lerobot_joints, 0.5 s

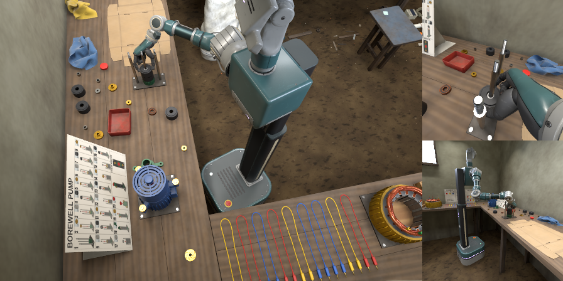R joints -26 33 58 82 83 -77 -27, 272 -552 907, 15 48 -87, 96 -30 0, 36, tips 14 11 124, 15 79 125, 6 45 63, -10 42 56, -22 42 51. Torso joints 813. Base. Camera 465 403 2036, -23 -37 -90, -87 48 3
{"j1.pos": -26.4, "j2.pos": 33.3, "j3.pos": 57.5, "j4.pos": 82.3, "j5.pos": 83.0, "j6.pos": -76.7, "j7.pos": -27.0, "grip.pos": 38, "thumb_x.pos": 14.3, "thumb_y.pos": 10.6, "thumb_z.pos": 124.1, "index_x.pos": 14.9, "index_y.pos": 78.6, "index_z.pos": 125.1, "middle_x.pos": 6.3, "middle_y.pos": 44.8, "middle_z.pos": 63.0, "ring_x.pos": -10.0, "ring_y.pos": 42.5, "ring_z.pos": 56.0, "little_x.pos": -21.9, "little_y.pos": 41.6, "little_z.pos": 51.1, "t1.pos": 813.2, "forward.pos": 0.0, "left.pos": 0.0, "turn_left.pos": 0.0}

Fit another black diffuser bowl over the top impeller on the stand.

{"j1.pos": -26.3, "j2.pos": 33.8, "j3.pos": 57.7, "j4.pos": 81.0, "j5.pos": 83.3, "j6.pos": -76.9, "j7.pos": -27.9, "grip.pos": 22, "thumb_x.pos": 16.3, "thumb_y.pos": 32.1, "thumb_z.pos": 121.2, "index_x.pos": 16.6, "index_y.pos": 58.1, "index_z.pos": 122.0, "middle_x.pos": 6.3, "middle_y.pos": 44.9, "middle_z.pos": 62.9, "ring_x.pos": -10.4, "ring_y.pos": 42.0, "ring_z.pos": 56.5, "little_x.pos": -21.4, "little_y.pos": 41.8, "little_z.pos": 51.8, "t1.pos": 813.2, "forward.pos": 0.1, "left.pos": -0.1, "turn_left.pos": 0.1}
